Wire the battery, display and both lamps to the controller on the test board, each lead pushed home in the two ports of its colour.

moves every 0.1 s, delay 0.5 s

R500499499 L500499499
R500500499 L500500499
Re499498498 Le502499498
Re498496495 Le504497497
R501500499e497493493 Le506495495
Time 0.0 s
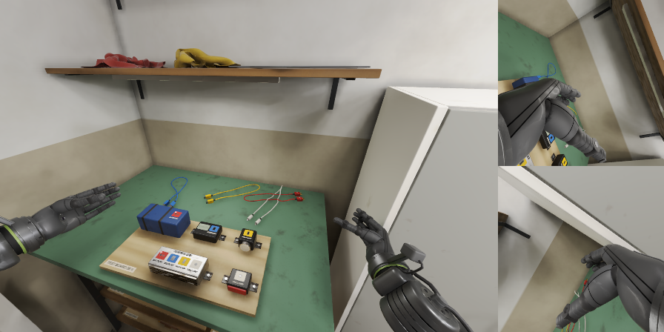C528 R563582338448491585582522552081t513490603i518589604m503590605r489590602l476588586e614610239 L424561334585483549542467415080t513510603i518411604m503411605r489410602l476412586e390610235 E500528

Re495491490 Le507493493
Re494488489 L501500499e509490491
Re493486487 Le510488490
Re492484486 Le511486489
Re491483486 Le512485488
Re490482486 Le512483488
Re489482486 Le513482488
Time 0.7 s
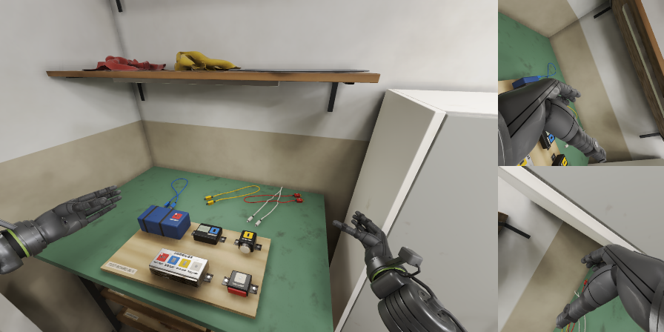C528 R563585338448491585582522552081t513490603i518589604m503590605r489590602l476588586e613611238 L424564334585483549542467415080t513510603i518411604m503411605r489410602l476412586e392612234 E500528

Re489481486 Le513482489
Re489482487 Le512482490
Re489483489 Le511483491
Re490485490 L500499499e510484492
Re491487492 Le508486494
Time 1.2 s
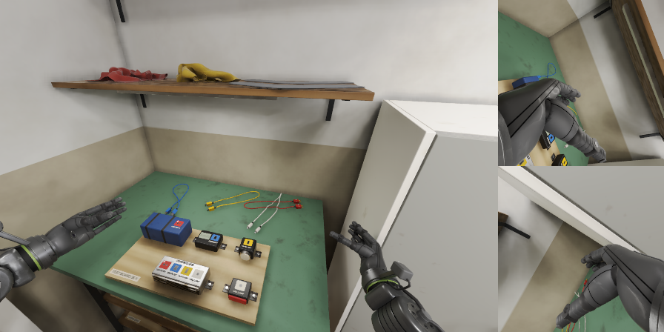C528 R563595338449491585582522552081t513490603i518589604m503590605r489590602l476588586e610614232 L424574334585483549542467415080t513510603i518411604m503411605r489410602l476412586e396616230 E500528

Re493489494 Le507488495
R500499499
hold
hold
hold
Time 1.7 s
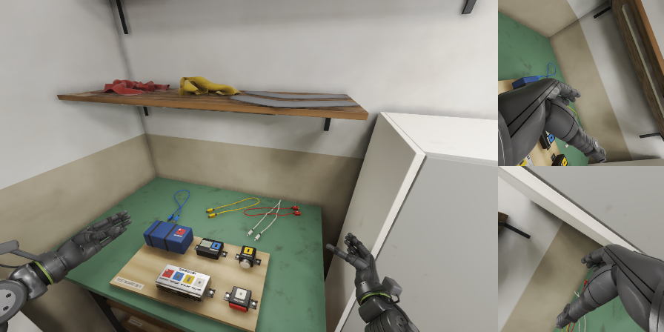C528 R563606338448491585582522552081t513490603i518589604m503590605r489590602l476588586e606618228 L424585334585482549542467415080t513510603i518411604m503411605r489410602l476412586e400620226 E500528

B500501499
B503506493
B508516482
B514527470
B520538459
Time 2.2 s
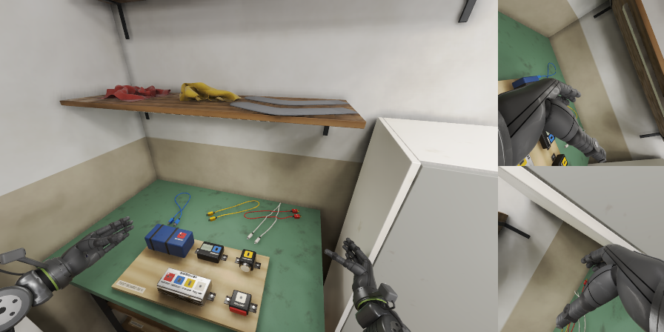C528 R563610338448491585582522552081t513490603i518589604m503590605r489590602l476588586e604620226 L424589334585483549542467415080t513510603i518411604m503411605r489410602l476412586e402621225 E500528

B525546450
B529553442
B532557436
B534559433
B534559433
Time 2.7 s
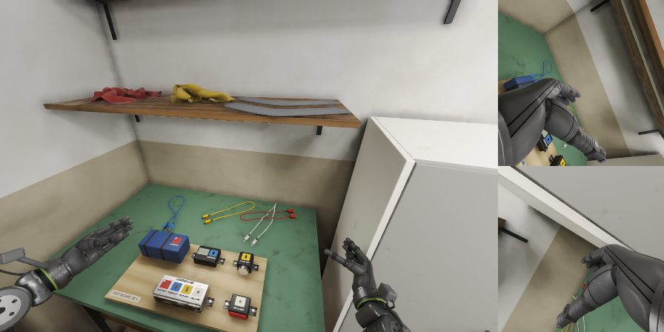C528 R563610338448491585582522552081t513490603i518589604m503590605r489590602l476588586e602620227 L423588334586483549542467415080t513510603i518411604m503411605r489410602l476412586e400621226 E500528

R501500500 B532558435
B530554439
B527548446
B522540455
B516531465
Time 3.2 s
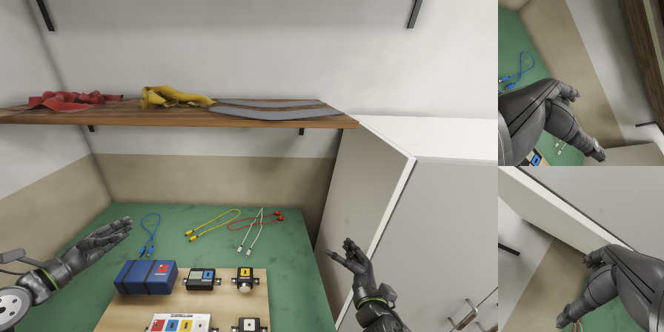C528 R563610338448491585582522552081t513490603i518589604m503590605r489590602l476588586e604620227 L424589334585483549542467415080t513510603i518411604m503411605r489410602l476412586e402621225 E500528

B510520477
B505510490
hold
L502498498
hold
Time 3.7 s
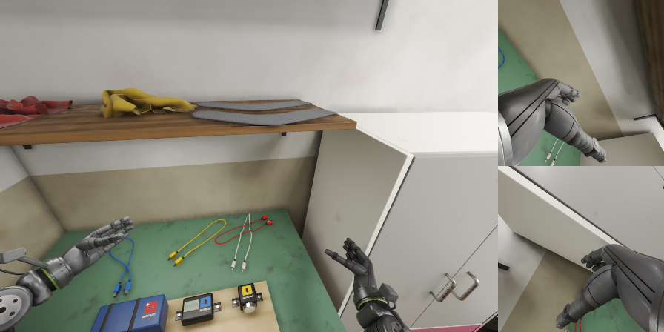C528 R564610338448492585583522552081t513490603i518589604m503590605r489590602l476588586e607620226 L424589334586483549541467415080t513510603i518411604m503411605r489410602l476412586e405621222 E500528

hold
hold
hold
hold
hold
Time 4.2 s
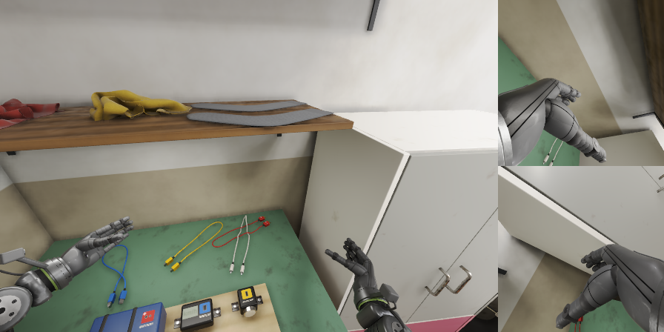C528 R563610338449491585582522552081t513490603i518589604m503590605r489590602l476588586e604620226 L424589334586483549542467415080t513510603i518411604m503411605r489410602l476412586e402621225 E500528

E507504
E529519
E562540
E595561
E617574
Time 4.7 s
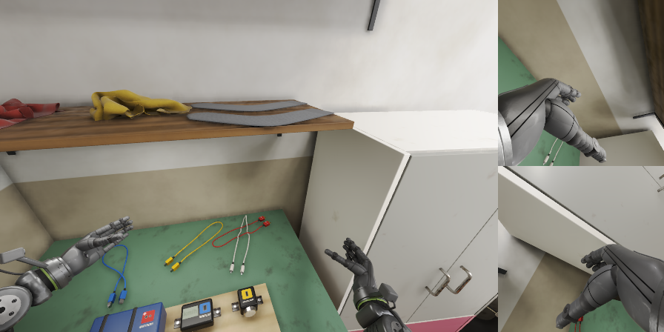C528 R563610338448491585582522552081t513490603i518589604m503590605r489590602l476588586e604620226 L424589334585483549542467415080t513510603i518411604m503411605r489410602l476412586e402621225 E500528

E620576
E603565
E569544
hold
hold
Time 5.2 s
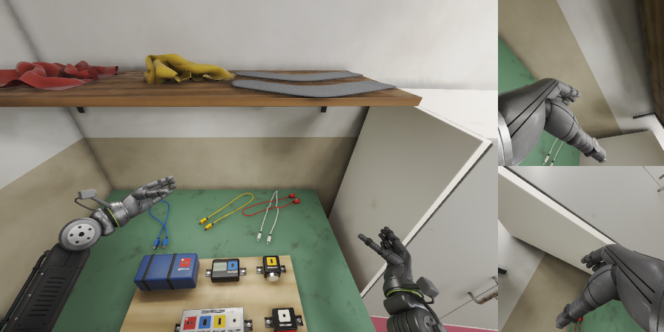C538 R589606320472491596593522529081t513490603i518589604m503590605r489590602l476588586e600616201 L453585352595483526519467408080t513510603i518411604m503411605r489410602l476412586e404617251 E515537

hold
hold
hold
hold
hold
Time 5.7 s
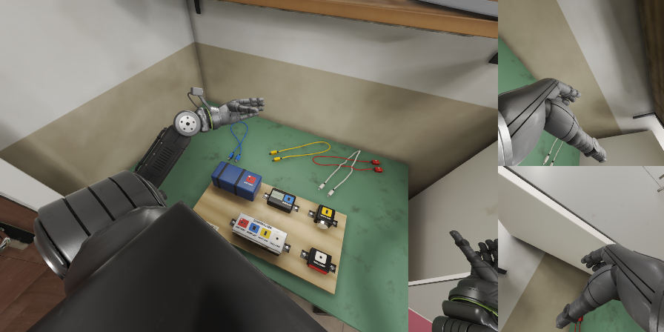C553 R619601278514491599597522488081t513490603i518589604m503590605r489590602l476588586e580611165 L509580363597483484479467408080t513510603i518411604m503411605r489410602l476412586e423612293 E540553

Lm500503500
Li498500500m500520498r500513501l500504502
Li496500500m501543483r500537494l502524506
Li496500500m502547463r502553471l505549493
Li497500500m501530463r502541456l506550469
Lm501511477l504529462
Ll501506472
Lm500501495r500500496l500499490
L499500499t500499500i500501500r500500496l500500495
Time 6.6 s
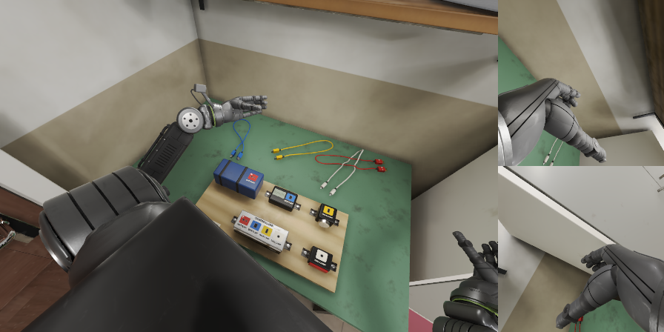C554 R620601277515491598597522487081t513490603i518589604m503590605r489590602l476588586e579611165 L510580363597483483478467408076t513510603i516411604m504433602r489426603l477420589e423612293 E540553

L494505502498498506500t500493501i500506501
L488513505496495513500t500488501i500512501
L483519508494493519500t500485501i500515501
L481522510493492522500t500487500i500514500
L480524511493491524500t500488500i500513500
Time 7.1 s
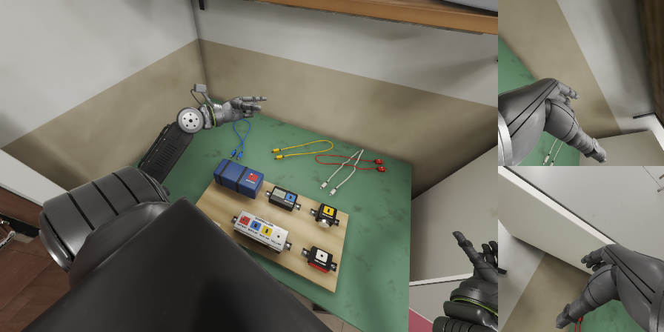C554 R620601277515491598597522487081t513490603i518589604m503590605r489590602l476588586e579611165 L510580363597483483478467408060t513511603i513411604m505463565r491467559l482467553e423612293 E540553

L480524512493491524500t500487500i500511500
L480524511492491524500t500490499i500508499r500500499
L480524511492491524500t500501500i500501500r500499500
L480524511492491525500t500499500i500501500
L481524512493491525500t500494499i500507499
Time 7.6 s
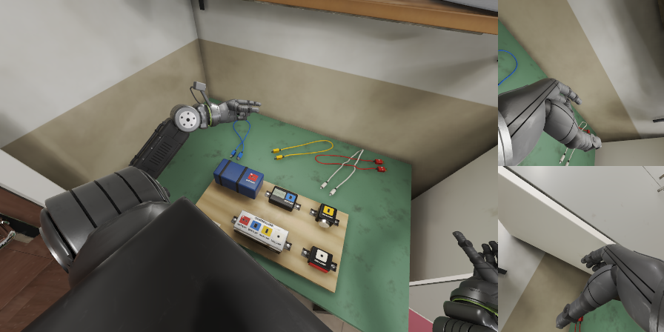C554 R620601277515491598597522487081t513490603i518589604m503590605r489590602l476588586e579611165 L506585366599498489489459409037t513495605i513428605m505464562r491467556l482468550e418608294 E540553

L481524512493491525500t501477494i502522494m500500498r500500498l501499498
L481524512493491524500t500499500i499500500m500500501r500501500l501500500
L481524511493491524500i499493502m500500501e492466525
L482524511492491524500r500500501l500500501e488452530
L483525511492491525500e489442534
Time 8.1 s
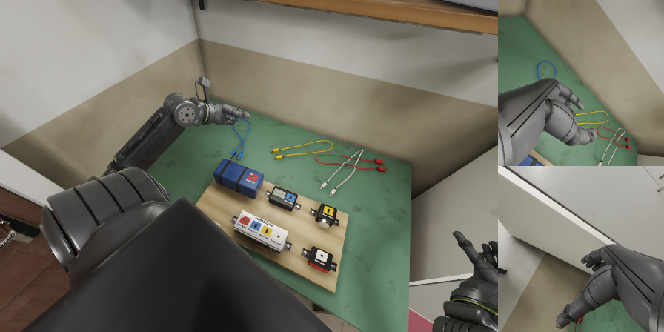C554 R620601277515491598597522487081t513490603i518589604m503590605r489590602l476588586e579611165 L499596371596528499514450414023t513486604i513437605m505464562r491466556l482468550e413600298 E540553

L485526510492491525500e495435538
L487527509493491524500e503433539
L486528509493491524500e512446537
L485528509493491524500e519479529
L486529508493491524500e525503524
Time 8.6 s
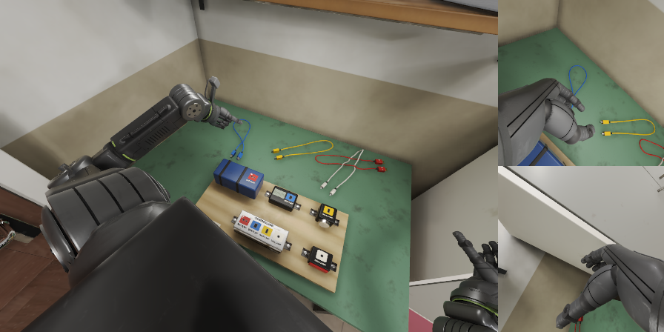C554 R620601277515491598597522487081t513490603i518589604m503590605r489590602l476588586e579611165 L491607376582557505539451422016t513481604i513440605m505464562r492467556l482467550e409589307 E540553

L491527505493492522500e527504524
L497524502494494519500e527494525
L499521501495495516500e525482525
L498519501496495515500e525477524
L497519501496495514500e529474525
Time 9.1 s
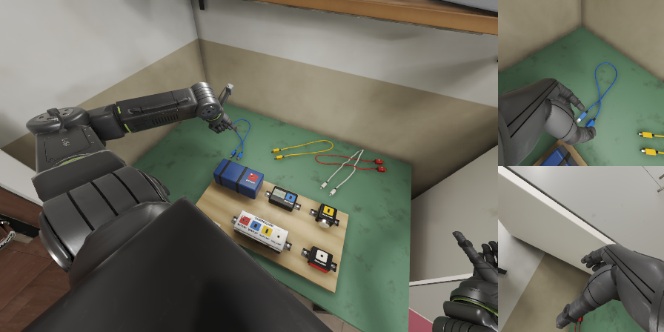C554 R620601277515492598597522487081t513490603i518589604m503590605r489590602l476588586e579611165 L485619380559581506562459433019t513483604i513439606m505464562r492466556l482467550e410568321 E540553

L497520501496494515500e533475525
L497520502495494516500e538476525
L497524502495494519500e547479526
L497527503494493521500e559481527
L497531503494492522500e564490524
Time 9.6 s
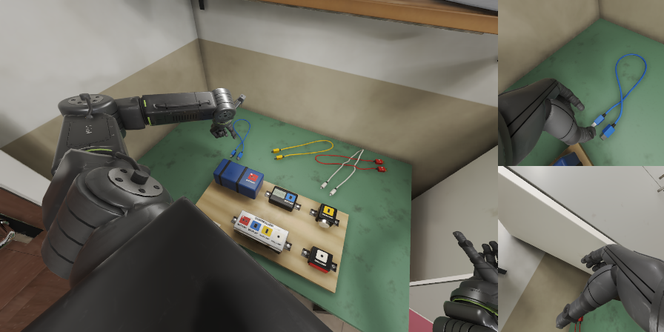C554 R620601277515492598597522487081t513490603i518589604m503590605r489590602l476588586e579610164 L483629381537593503577472442019t513483604i513439606m505464562r492466556l482467550e420566330 E540553

L497533504495492521500e565499519
L498532502496495516500e552509512
L499530501e537511506
L499522499e520510502
hold
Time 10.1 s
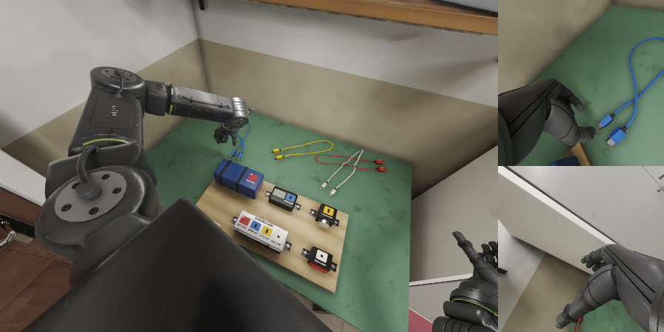C554 R620601277515492598597522487081t513490603i518589604m503590605r489590602l476588586e579611164 L482639382516599498585485450019t513483604i513439606m505464562r492466556l482467550e435558340 E540553

hold
hold
hold
hold
hold
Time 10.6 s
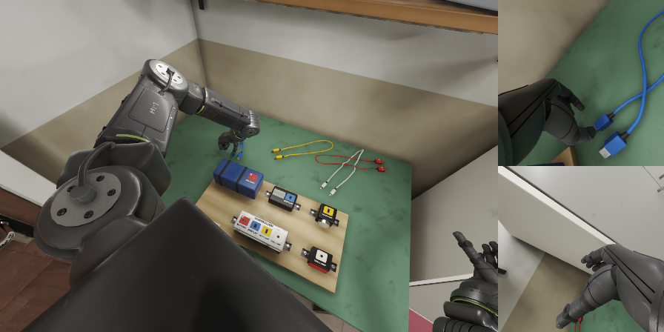C554 R619601276515492598597522487081t513490603i518589604m503590605r489590602l476588586e579610164 L480651383497600493590500457019t513483604i513439606m505464562r492466556l482467550e453559344 E540553

hold
hold
L499498498
hold
hold
L500499499
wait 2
L506497499
L512494499
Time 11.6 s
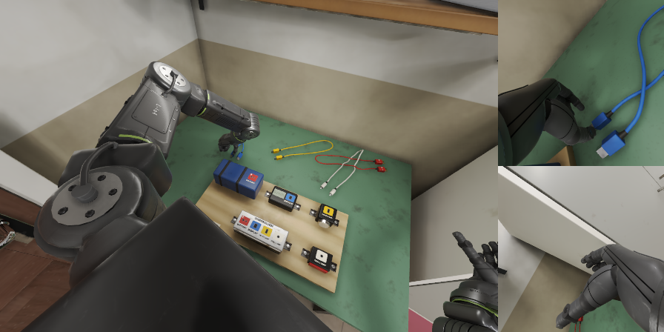C554 R619601277515491598597522487081t513490603i518589604m503590605r489590602l476588586e579611164 L480652383497600493590500456019t513483604i513439606m505464562r492466556l482467550e454560345 E540553

L516493499500499501500
L516493499
L511495499
L506497499500500500500
hold
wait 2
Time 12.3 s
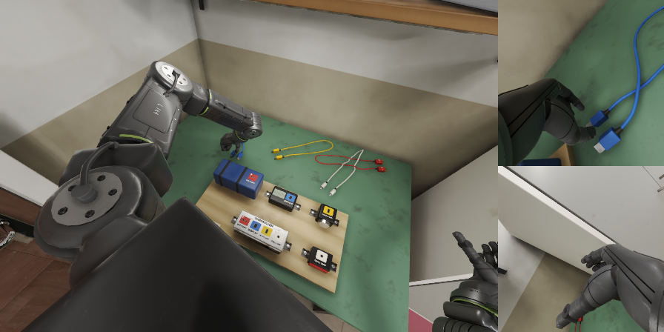C554 R620601277515491598597522487081t513490603i518589604m503590605r489590602l476588586e579611164 L483651383497600493590500457019t513483604i513439606m505464562r492466556l482467550e456560345 E540553

L497504500t500495500i500506500
L496509501
L495514501500501500500i500506500
L497515501500501499500t500496500i500506500
L498512500i501506500
Lt500496500i501506500
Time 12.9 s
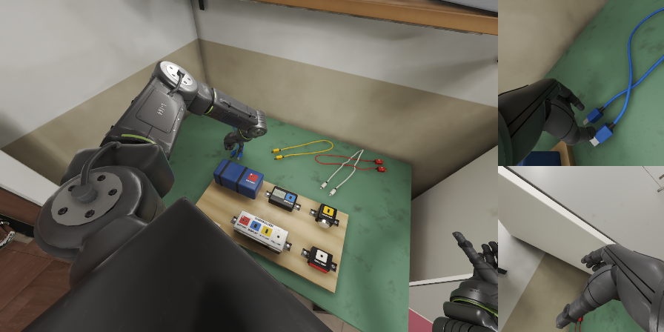C554 R619601277515491598597522487081t513490603i518589604m503590605r489590602l476588586e579611164 L486650383496600493590500457019t513483604i513439606m505464562r492466556l482467550e458560345 E540553

Lt500496500i500500499
Lt500496500
Lt499500500i499500500
Lt500494498i501510498m500500499r500500499
Lt501488496i503517495m500500497r500500497l500500498
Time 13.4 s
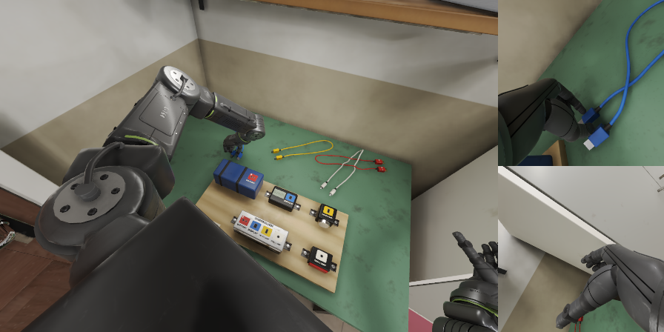C554 R619601277515492598597522487081t513490603i518589604m503590605r489590602l476588586e579611164 L485655383497600492590500456008t513476604i513448606m505464562r492466556l482467550e459562345 E540553

Lt502482493i504520491l501500498
Li503518492m500500497
Lt502481493m500500497r500500498l501499498
Lr500500498
Lm500500497r500500498l500500498
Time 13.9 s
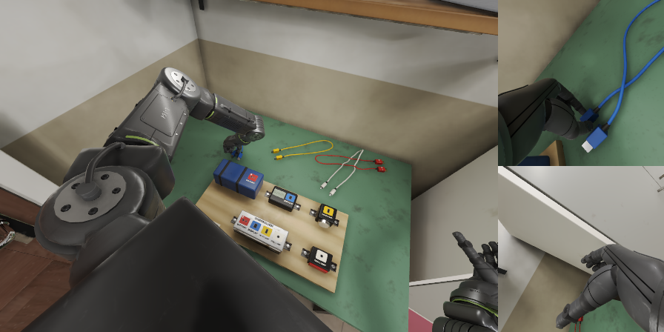C554 R619601277515491598597522487081t513490603i518589604m503590605r489590602l476588586e579611164 L484656383497600492590500456004t513473604i513450605m505464562r492466556l482467550e459563345 E540553

hold
Lt505482493m500500497r500500498l500500498
hold
hold
Lt506482493m500499498r500499498l500499498
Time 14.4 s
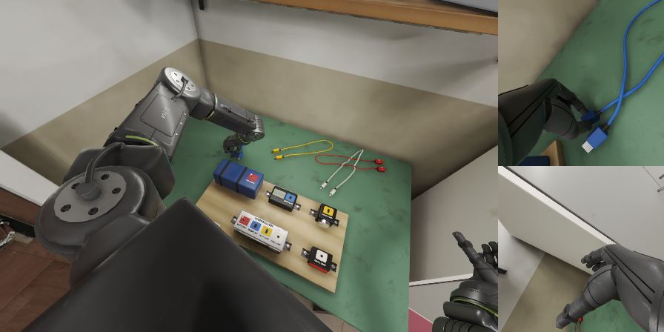C554 R619601277515491598597522487081t513490603i518589604m503590605r489590602l476588586e579611164 L484656383497600492590500456001t512472604i516453605m505463558r492466552l483466547e459563345 E540553

hold
hold
Ri499500500m500489500r500496501
Ri497500500m500467492r500476499l501487505 Lt506482493r500499499l500499500
Ri496500500m501452473r501449481l504461502
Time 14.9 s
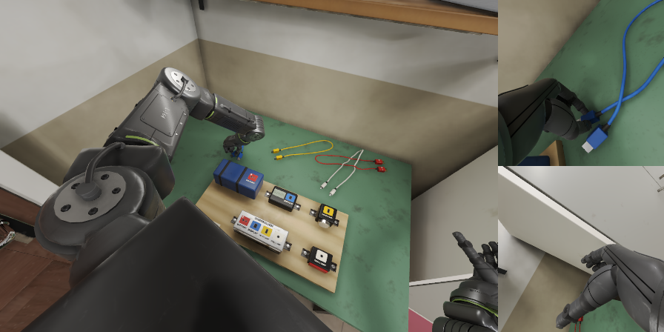C554 R619601277515491598597522487081t513490603i518589604m503590605r489590602l476588586e579611164 L484656383497600492590500456001t511472604i516453605m505463554r492466550l482466545e459563345 E540553

Ri496500500m502460461r502450459l506447481
Rm502480466r503471456l505460461
Rm501495482l503483465
hold
Rm500500498l500502495
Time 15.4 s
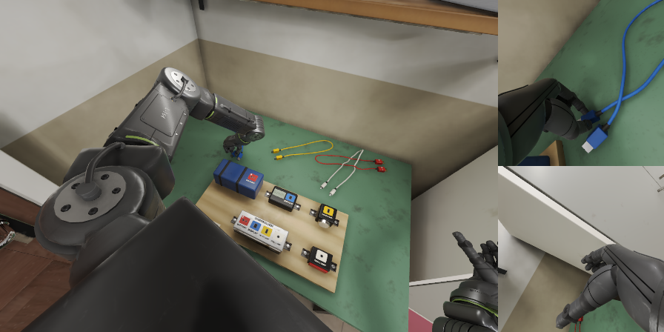C554 R619601277515491598597522487080t513490603i517589604m503576605r489582603l477585587e579611164 L484656383497600492590500456002t512472604i516452605m505462553r492465548l482465543e459563345 E540553

R495500501500499499500t500504501i500496501r500500499l500501497 L500494498
R484503507499498498500t500510501i500490501e483515508 L501482497500502498500
R475506511498496495500t500512501i500488501e471521512 L502472496501504494500
R472506512496492490500t500513500i500491499e469521510 L501469497502508488500
R474505511494488484500t500512500i500492499e474514505 L500472496503511482500
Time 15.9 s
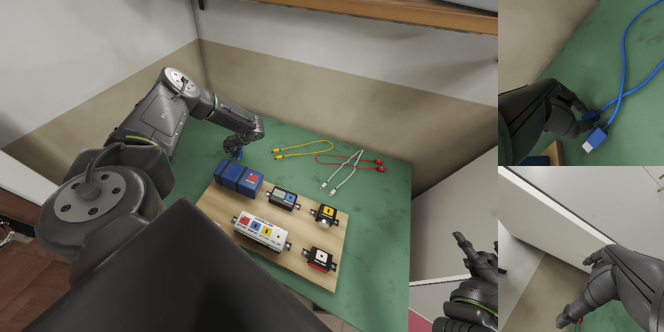C554 R619601277515491598597522487060t513490603i513588604m505537563r491534557l482532553e579611164 L484656383497600492590500456002t514472604i516452605m505462553r492465547l482465543e459563345 E540553

R478504509493485481500t500512500i500490500e480508501 L499476496504514479500
R481504509493485479500t500505500i500496500e485505500 L500477496504515478500t505482493i501518492r499499500
R482504508494485478500t501515498i501485498m500500498r500500498l501500498e491503500 L500478496504515478500
R482504508494486478500t500501500i500497500m500499500r500500499l501500500e498500499 L501477497503516478500
R482504508494486477500t500502500i500498500m500500501 L500476497503516478500t500482493i503516493e451501475
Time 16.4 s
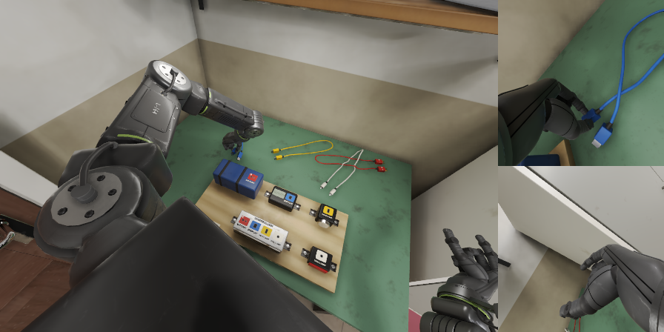C554 R614602279511493599598518490041t513502605i513575606m505537562r491534556l482533550e572615167 L485649383501600493588496453002t515472604i516452605m505462553r492465547l482465543e453558344 E540553

R482503508495486477500i499503501m500500501r500500501l500500501 L500475497503517478500t497483494
R482503508496486476500 L500474497504517479500
R482504508496487476500 L501473497504518479500
R482504508496488476500 L502472497504519480500t496483494i503517493
R482504508497488476500 L503471495504519480500
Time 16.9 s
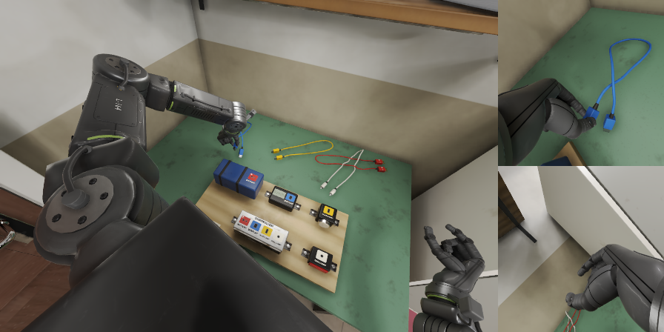C554 R605604284491502600599491509018t513518604i513560605m505537561r491534555l482533549e567618167 L486640382528596495573475437001t520472604i513453605m505462553r491464547l482465543e434554339 E540553

R483503508498488476500 L506470493504520481500
R483503507498488476500 L510470489504520481500i501520491
R483503507499489475500 L516472486505521482500
R483503507499489475500 L521475481505522483500
R483503507500490475500 L527480477506522485500
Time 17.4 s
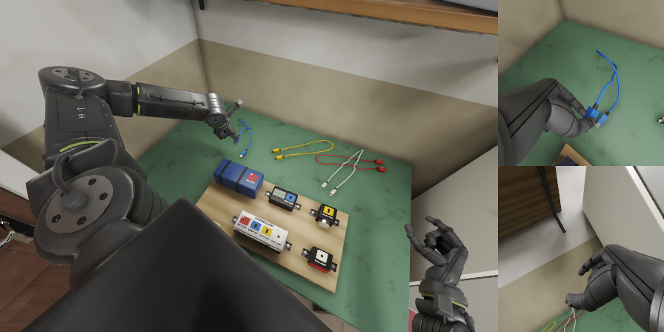C554 R598606287476513596588461527022t513516604i512563606m505537562r491534556l482533550e568618168 L488631381552585490547461421002t519472604i514452605m505462553r491464547l482465543e417554329 E540553

R483503507500490475500 L532485473506523486500
R483503507501490475500e497507514 L537489468508523488500t503483493i501519491
R483503507501490475500e498506514 L541493465509524489500
R483503507501490474500 L543494463510524490500
R483503507502491474500 L544495462510524491500
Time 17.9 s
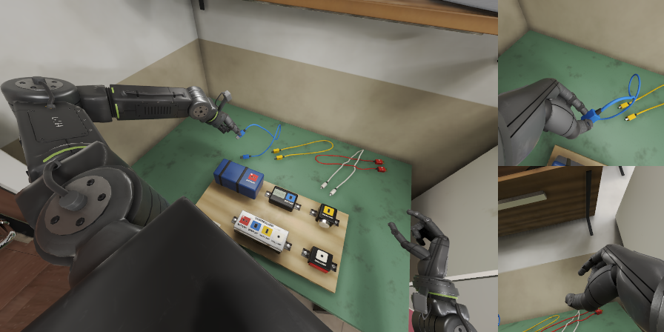C554 R591608291468525592566436540022t513516604i512563606m505537562r491534556l482533550e566620172 L493620377566571478514459410002t514472604i516452606m505462553r491464547l482465543e409555322 E540553

R483503507502491474500 L545496461510524491500
R483503507503491475500 L544496462510524491500
R483503507503491475500 L543496463509524490500t504483493
R483503506504491475500 L540496465508524490500
R483502506504491474500 L538497468507524489500
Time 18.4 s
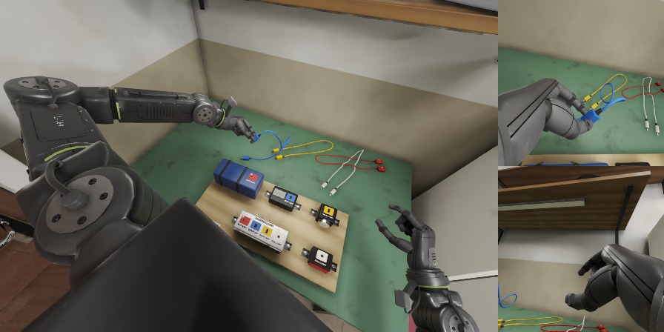C554 R584609294467535588535419546022t513516604i512563606m505537562r491534556l482533550e565622177 L506615365568564464479469407002t514472604i516452606m505462553r491464547l482465543e411555323 E540553

R483502506504491475500 L535498470505524489500
R483503506505491475500 L533498472504524488500
R483503506505491475500 L531498473503524487500
R484503506505491475500 L528499474501525487500
R484503506505491475500e508500513 L526501475500525487500
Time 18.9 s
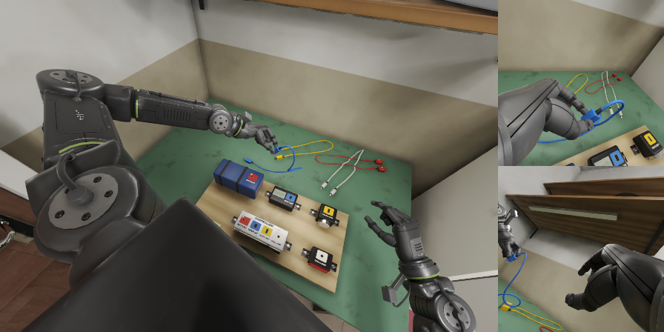C554 R577611297470543585500411545022t513516604i512563606m505537562r491534556l482533550e567623181 L523614351561562451448485416002t515472604i516452605m505462553r491464547l482465543e418555330 E540553

R484504506506491475500 L523503475499524488500e526537504
R483504506506491475500 L521506474499520489500e524537501
R483504507506491475500 L517509474500513493500e518531499
R483504506506491475500 L512510477
R484504506507490475500 L507508483
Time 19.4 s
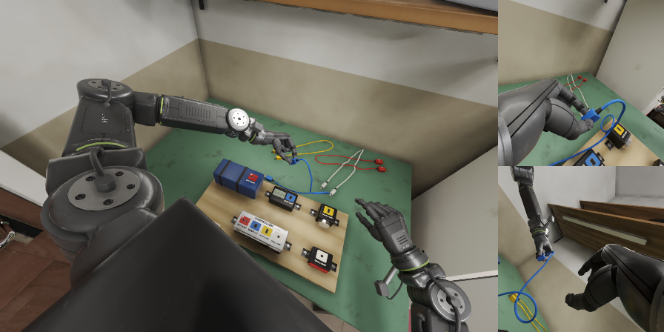C554 R572612299475546585469413538022t513516604i512563606m505537562r491534556l482533550e570623185 L534613341553557437425497434002t515472604i516452605m505462553r491464547l482465543e427563335 E540553

R484504505507490475500
R484504506507490476500
R484505506507491476500
R484505506507490476500
R485505505507490476500
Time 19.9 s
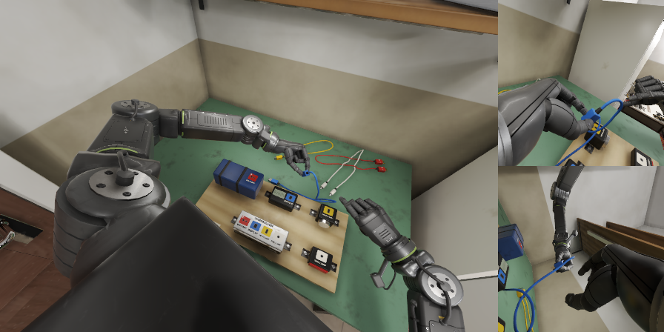C554 R565614303482547586435429525022t513516604i512563606m505537562r491534556l482533550e573623190 L543616330540550424410508458002t515472604i516452605m505462553r491464547l482465543e435575336 E540553

R485506505507490476500
R486507505507490476500
R486508505507489476500
R487509505507489476500 L500499499
R487509506507489476500
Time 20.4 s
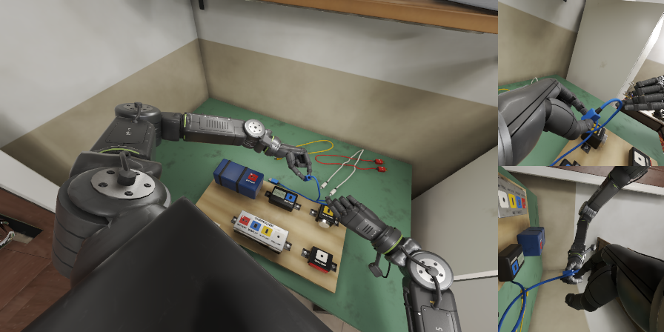C554 R559616306486544588413452510022t513516604i512563606m505537562r491534556l482533550e577622195 L544617328540550423410509458002t515472604i516452605m505462553r491464547l482465543e436577336 E540553

R488508507507489476500
R488505509507489476500
R489501511507489476500
R490497514506489477500
R490492517505490481500
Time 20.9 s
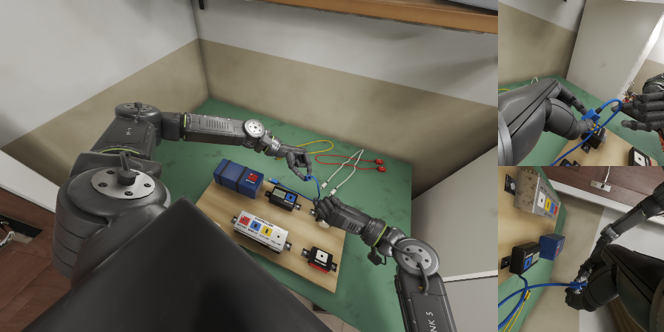C554 R553619308487540591402483493022t513516604i512563606m505537562r491534556l482533550e581620200 L544617328540550423410509458002t515472604i516452605m505462553r491464547l482465543e436577336 E540553

R490489520503493487500
R490488519
R493491513
hold
hold
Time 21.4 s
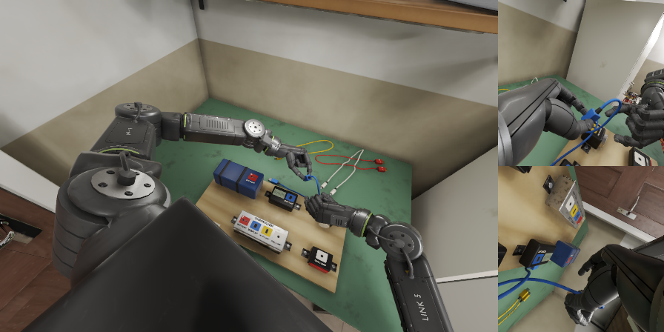C554 R549621312486536592403512480022t513516604i512563606m505537562r491534556l482533550e584618207 L544617328540550423410509458002t515472604i516452605m505462553r491464547l482465543e436576336 E540553

hold
hold
hold
hold
R500499498
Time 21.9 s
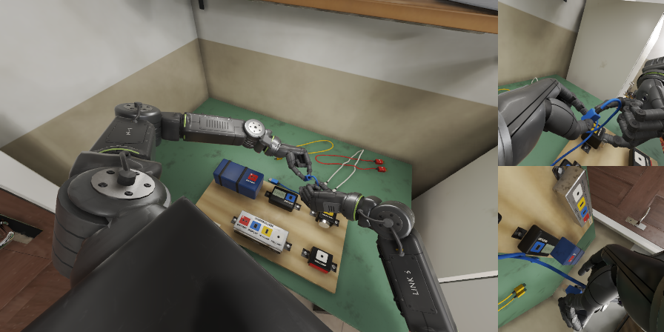C554 R545618319484535592407527474022t513516604i512563606m505537562r491534556l482533550e585616216 L544617328540550423410509458002t515472604i516452605m505462553r491464547l482465543e436576335 E540553

hold
Lt503483494
R500499498
hold
hold
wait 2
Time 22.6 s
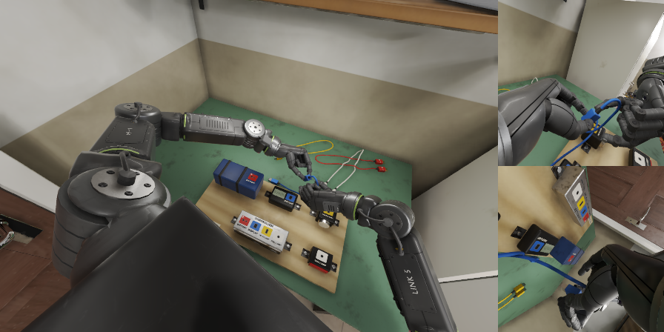C554 R545617319484535592407527474022t513516604i512563606m505537562r491534556l482533550e585616217 L544617328540550423410509458002t515472604i516452605m505462553r491464547l482465543e436576335 E540553

hold
hold
hold
hold
hold
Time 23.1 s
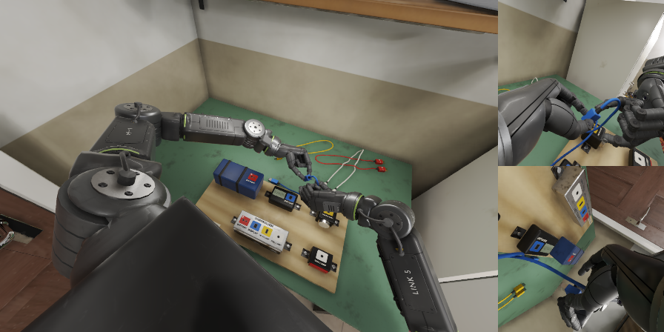C554 R545617319484535592407527474022t513516604i512563606m505537562r491534556l482533550e585616216 L544617328540550423410509458002t515472604i516453605m505462553r491464547l482465543e436576335 E540553

R500496504498497506500t499503500i500496500
R500494510496494512500t499505500i500494500
R500491514494491516500t500505500i500494500
R499491515494490517500t500505500i500494500
R498493510495492513500t500504500i500494500
Rt500504500i500494500
Rt500504500i501493500
R500498499500500501500t500504500i501493500
R500499499t500505500i501492499
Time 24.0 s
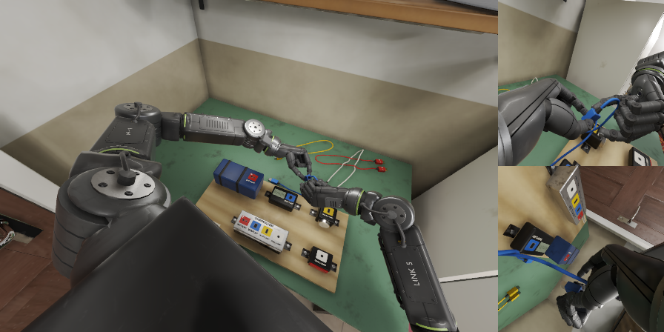C554 R545616321476536590407518468015t512520604i513558606m505536562r491534556l482533550e585615220 L544617328540550423410509458002t516473604i516453605m505462553r491464547l482465543e436576336 E540553

Rt500501500i501491499
Ri501490498
Rt500500499i502490498
Ri502490497
hold
